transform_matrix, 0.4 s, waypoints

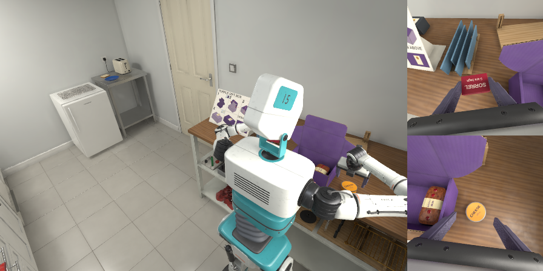R 514 -231 102, 41 1 -91, 2 -100 0, 109. L 551 252 148, 55 18 -82, 30 -95 -1, 74. Base. Camera -594 -358 1034, 55 63 -56, 71 -70 -9
right matrix: 0.913 0.017 0.407 0.514 0.016 -1.000 0.007 -0.231 0.407 0.000 -0.913 0.102; gripper: 0.109
left matrix: 0.778 0.304 0.550 0.551 0.244 -0.953 0.181 0.252 0.579 -0.007 -0.816 0.148; gripper: 0.074
base: 0.000 0.000 0.000

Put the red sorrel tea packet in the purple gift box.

right matrix: 0.913 0.017 0.408 0.514 0.016 -1.000 0.008 -0.231 0.408 -0.001 -0.913 0.102
left matrix: 0.817 0.104 0.568 0.563 0.084 -0.995 0.061 0.108 0.571 -0.002 -0.821 0.150; gripper: 0.072
